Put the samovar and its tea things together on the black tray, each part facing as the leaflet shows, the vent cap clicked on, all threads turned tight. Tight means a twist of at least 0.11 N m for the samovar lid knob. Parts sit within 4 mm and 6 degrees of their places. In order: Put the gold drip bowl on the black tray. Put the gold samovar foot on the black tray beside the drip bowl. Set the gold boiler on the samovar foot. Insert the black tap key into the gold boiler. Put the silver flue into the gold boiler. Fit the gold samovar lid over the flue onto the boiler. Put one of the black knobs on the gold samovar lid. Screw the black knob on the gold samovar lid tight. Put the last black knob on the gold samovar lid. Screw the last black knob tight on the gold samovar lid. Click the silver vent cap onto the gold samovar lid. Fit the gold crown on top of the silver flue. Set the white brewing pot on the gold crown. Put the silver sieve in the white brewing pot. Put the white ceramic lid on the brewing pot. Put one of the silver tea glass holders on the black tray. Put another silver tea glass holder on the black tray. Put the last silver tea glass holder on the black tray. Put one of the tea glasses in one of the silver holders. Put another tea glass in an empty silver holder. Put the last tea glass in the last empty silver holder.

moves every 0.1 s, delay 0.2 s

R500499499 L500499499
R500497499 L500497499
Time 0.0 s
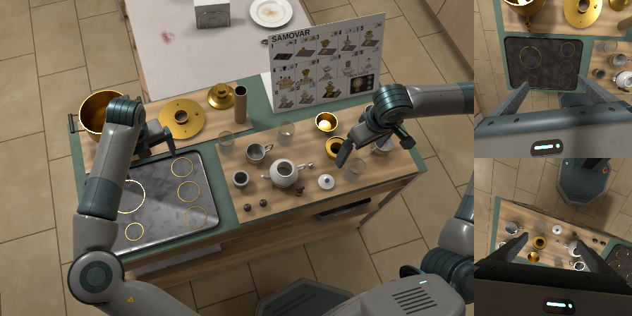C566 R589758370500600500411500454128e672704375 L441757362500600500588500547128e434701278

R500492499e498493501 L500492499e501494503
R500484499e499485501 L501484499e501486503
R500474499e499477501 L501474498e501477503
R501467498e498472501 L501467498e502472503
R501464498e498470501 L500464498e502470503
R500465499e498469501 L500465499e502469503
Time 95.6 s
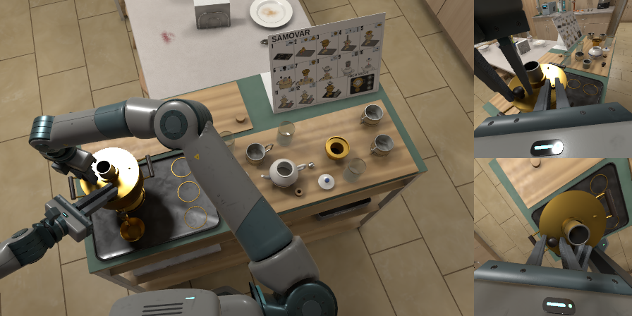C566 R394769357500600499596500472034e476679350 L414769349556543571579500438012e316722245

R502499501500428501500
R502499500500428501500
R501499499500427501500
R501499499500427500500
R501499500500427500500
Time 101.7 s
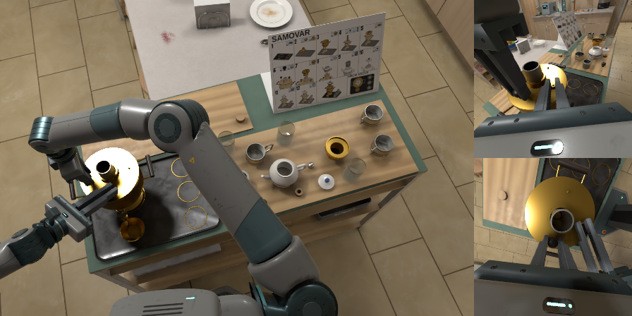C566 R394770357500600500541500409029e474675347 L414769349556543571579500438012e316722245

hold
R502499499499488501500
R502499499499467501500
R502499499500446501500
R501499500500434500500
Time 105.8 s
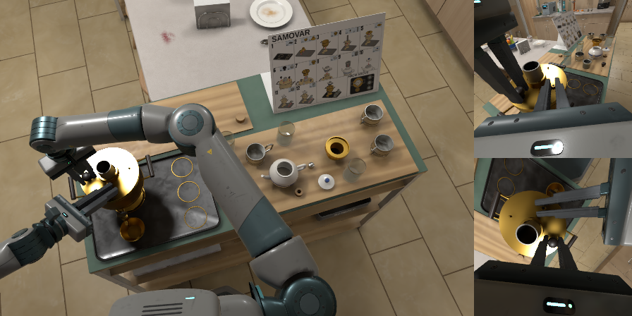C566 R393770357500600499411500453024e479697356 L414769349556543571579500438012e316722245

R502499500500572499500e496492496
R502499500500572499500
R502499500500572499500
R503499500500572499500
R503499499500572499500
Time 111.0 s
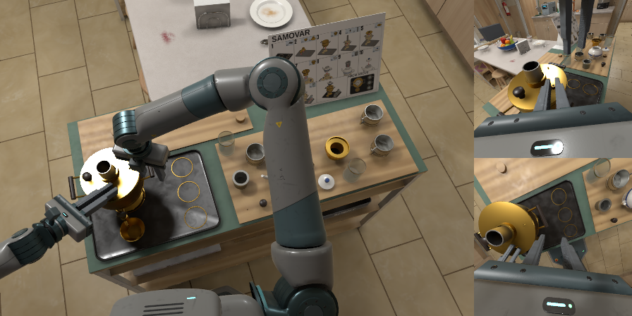C566 R446762355500600500598500480043e525664363 L414769349556543571578500438012e315722245

R569529496500478499500e559517503
R569529496500478499500e559518500
R569529496499478499500e562521497
R570529497499478500500e563523493
R569530497500478500500
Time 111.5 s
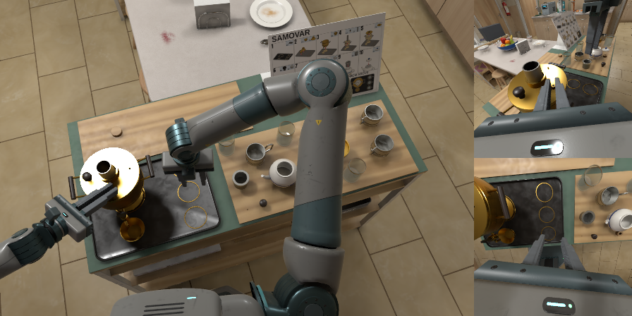C566 R473774355500600500599500510043e550671365 L414769349556543571578500438012e315722245

R568532496500478500500e567533487
R566534496500478499500e568544485
R564537497500477499500e571554480
R562541497500476499500e566554476
R556547497500476500500e556554474
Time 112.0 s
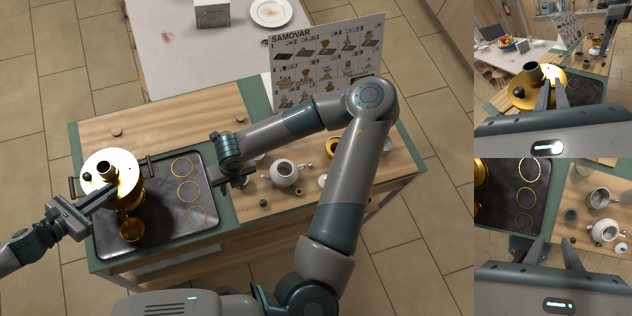C566 R500786354500600500591501540043e577682361 L414769349556543571578500438012e315722245

R548550497500476500500e545546476
R533548498501479500500e526537485
R520541499501484500500e513531492
R509527499501490500500e504521498
Re500513500
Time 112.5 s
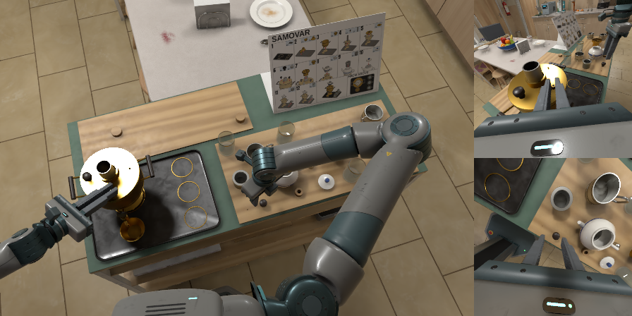C566 R522805353500600499573501568043e599703352 L414769349556543571579500438012e315722245

hold
R500501499
R500500499
hold
hold
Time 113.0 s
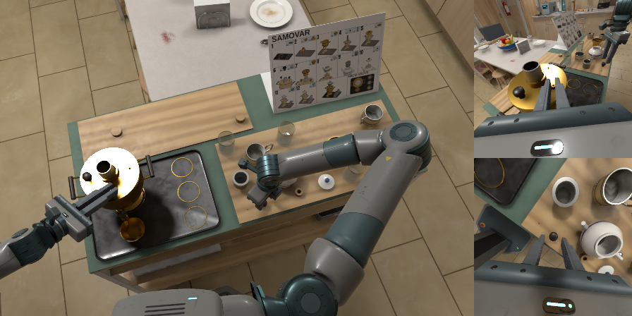C566 R524812353500600500567500574043e601708351 L414769349556543571579500438012e315722245

hold
R499499500
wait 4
R500508500
R501517501500500499500
R501524500
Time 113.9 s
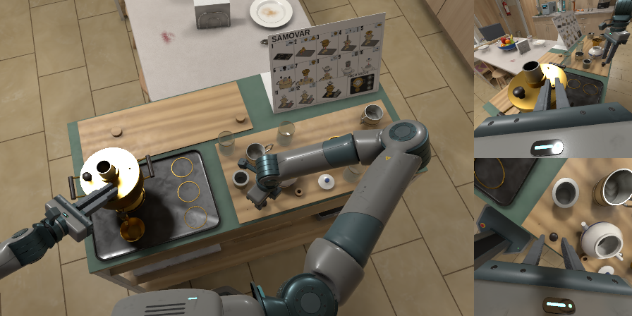C566 R524812353500600500567500574043e600708351 L414769349556543571579500438012e315722245

R501525500
R500518499
hold
hold
R500500500500500500475
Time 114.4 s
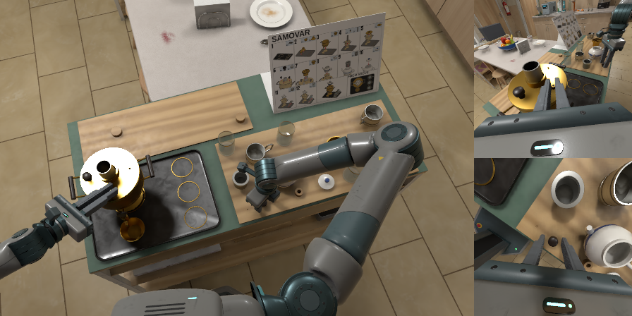C566 R524821353501600500567500574043e598713353 L414769349556543571579500438012e315722245

hold
hold
hold
R501498499
R501489499500498500493
R500479499500495500504
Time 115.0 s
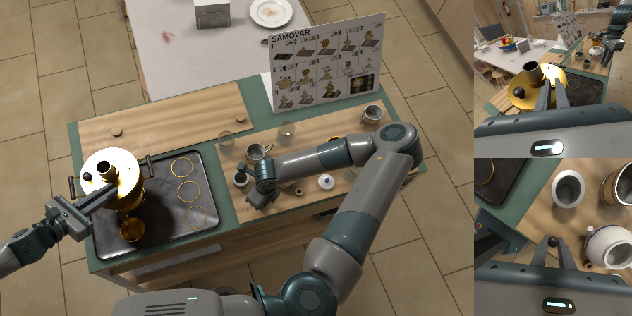C566 R524821353501600500567500574024e598713353 L414769349556543571579500438012e315722245

R493466500500490500500e500479502
R486458501500484500500e492472506
R475454503500479500500
R467456504500477500500
R459460504499476500500
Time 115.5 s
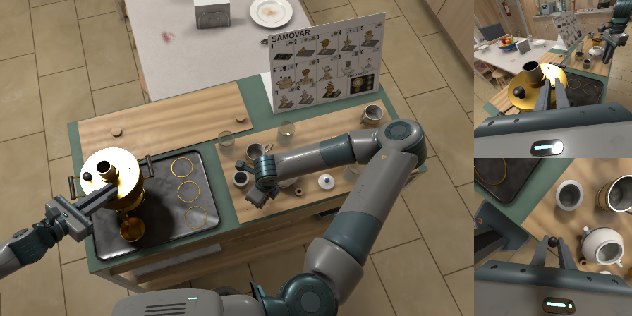C566 R521810354500600500558500582024e597705354 L414769349556543571579500438012e315722245

R454463505499476500500
R450466506500476500500e451474523
R446468505500476500500e446475523
R444470506500476500500e444478521
R442471506500476500500e443479518
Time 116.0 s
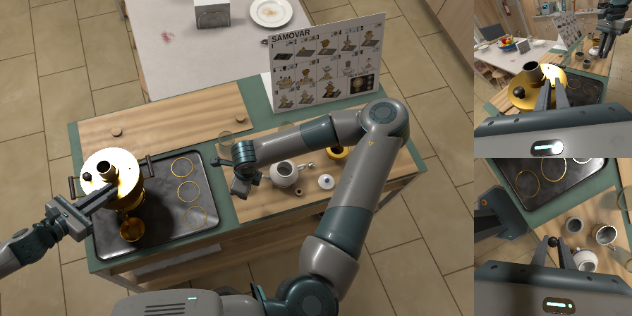C566 R504795356501600500528500596024e580695363 L414769349556543571579500438012e315722245

R440473507500476501500e443482515
R439473507500476501500
R438473507500476501500
R439474506500476501500
R439474506500476501500
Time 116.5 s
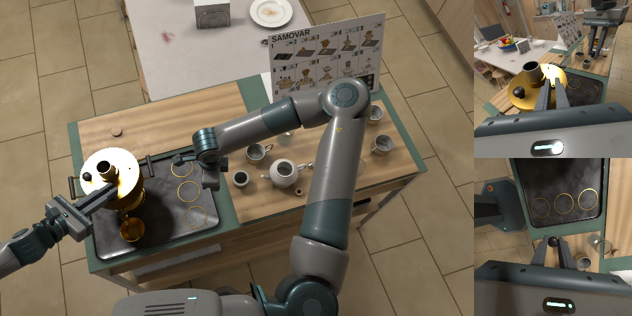C566 R480784359501600500494500600024e557687369 L414769349556543571579500438012e315722245

R439474507500476500500
R438474507500476500500e443490501
R439474507500476500500e442490498
R439474506501477501500
R439473507501477501500
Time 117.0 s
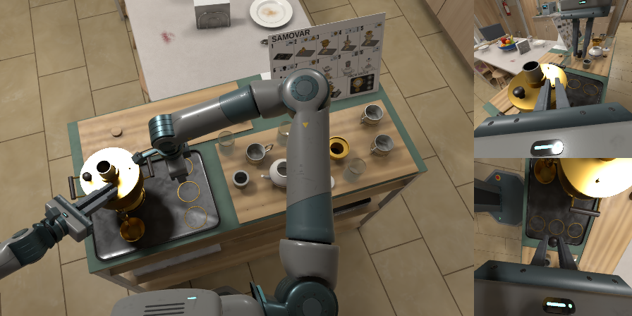C566 R455773362501600499462501592024e534683370 L414769349556543571579500438012e315722245

R439473507501477501500
R441474507500477501500
R450478505500480501500
R461483504500484501500
R477489502501490501500
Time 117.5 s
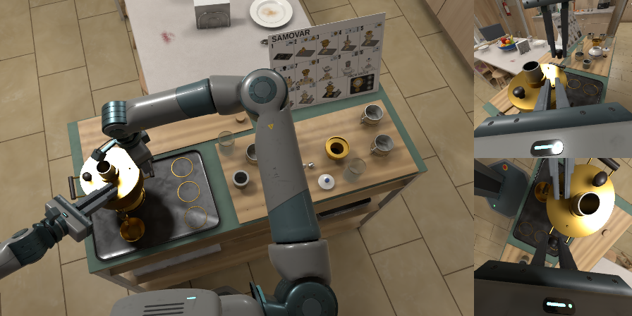C566 R430763365501600500434501575024e512682367 L414769349556543571579500438012e315722245

R489494501
hold
hold
hold
hold
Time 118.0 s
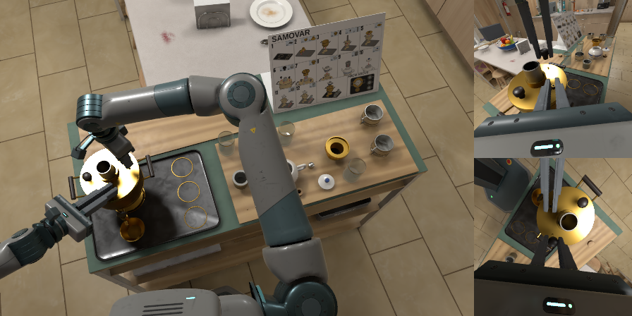C566 R422760366500600501426500567024e507682366 L414769349556543571579500438012e315722245

hold
hold
R503500499
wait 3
R501499500
hold
hold
R501503499
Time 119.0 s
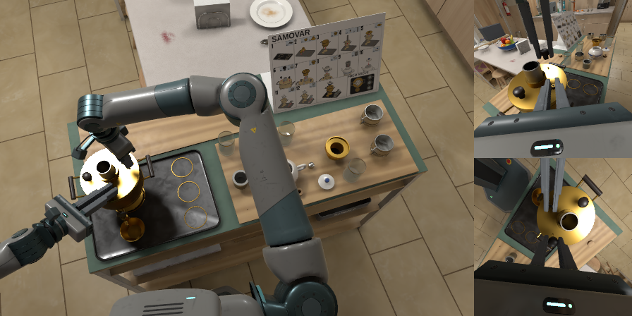C566 R422760366500600501426500567024e507682366 L414769349556543571579500438012e315722245

R501508498
R501511498
R501512498
R501512499
R501512499
R501512499
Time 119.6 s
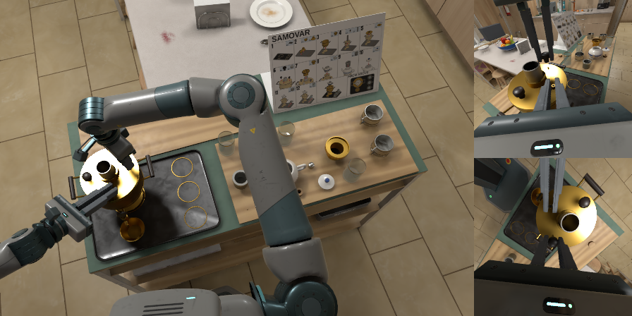C566 R422763366500600501426500567024e506684366 L414769349556543571579500438012e315722245

R501511499
hold
hold
hold
hold
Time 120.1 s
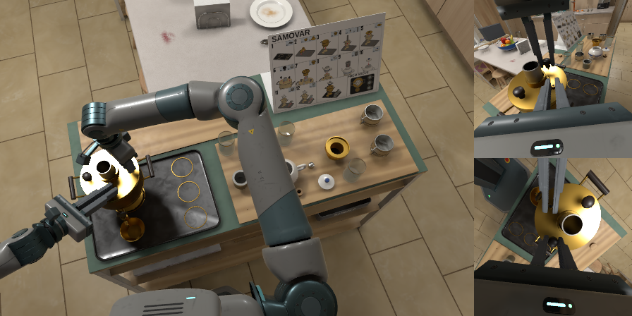C566 R422768365500600501426500567024e506686367 L414769349556543571579500438012e315722245

R501502500
R501504500500503500500
R501504499500521500500e498499499
R501502499500543500500e496492497
R501500499500559500500
R501500499500567500500
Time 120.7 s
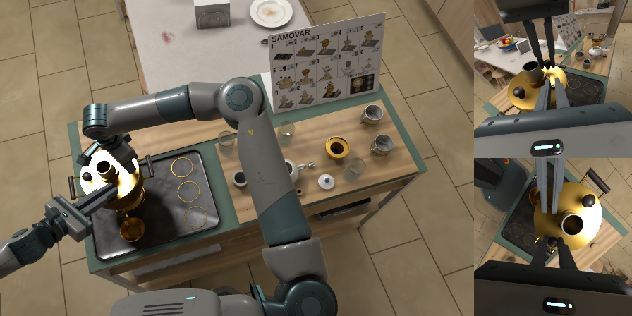C566 R422769366500600500430500571024e506687367 L414769349556543571579500438012e315722245

R501500499500569500500
R501500499500570500500
R501500499500570500500
R501500499500570500500
R501500499501570500500e494486494
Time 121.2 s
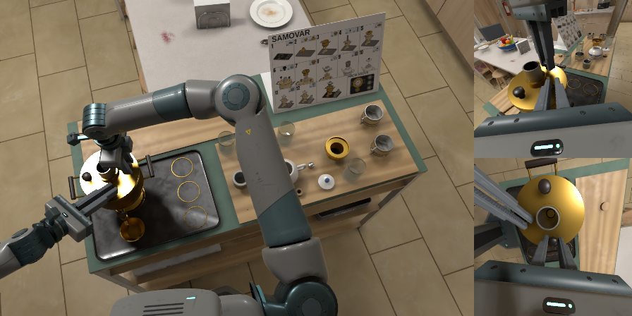C566 R422769366501600500520500598024e505681365 L414769349556543571579500438012e315722245

R501500499501570500500
R501500499501570500500
R501500499500570500500e492484492
R501500499500570500500
R501500499500570500500
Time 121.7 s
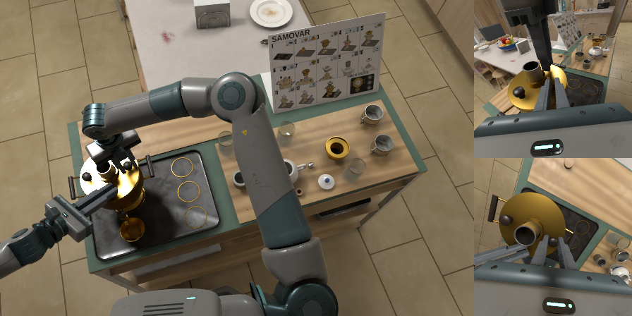C566 R422769365500600500588500547024e503676363 L414769349556543571579500438012e315722245

R501500499501570500500
R501500499501570500500
R501500499501570500500
R501500499500566500500
R501500499500548500500
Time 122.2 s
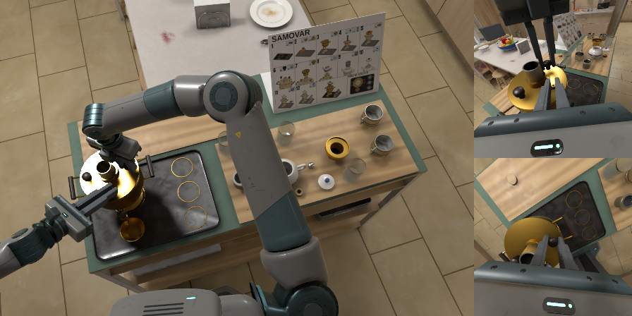C566 R422769365500600500584500445024e500667358 L414769349556543571579500438012e316722245

R501500499500527500500
hold
hold
hold
hold
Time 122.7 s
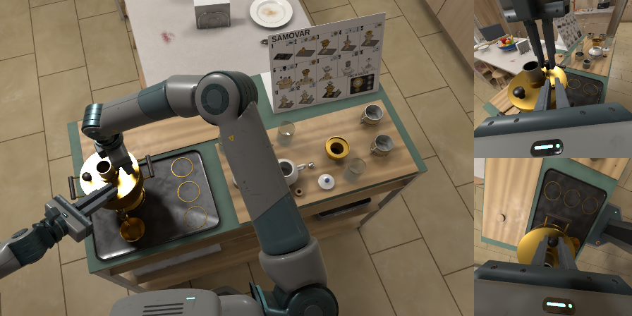C566 R422769365500600500545500411024e498664356 L414769349556543571579500438012e315722245

R501500499500500500510
hold
R501499500
hold
R501499500500487500500
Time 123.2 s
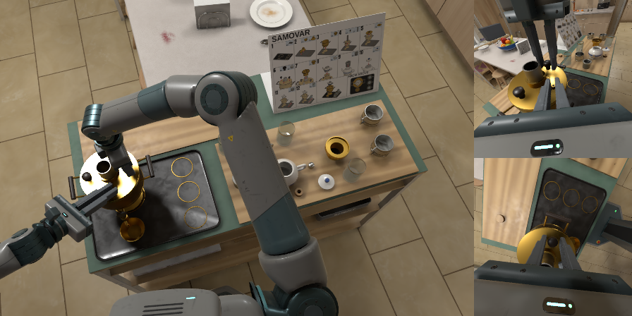C566 R422769365500600500545500411034e498664356 L414769349556543571579500438012e316722245

R501499500500466500500
R501499499500446500500
R502499500500434500500
R502499499500430500500
R502499499500428500500e507520510
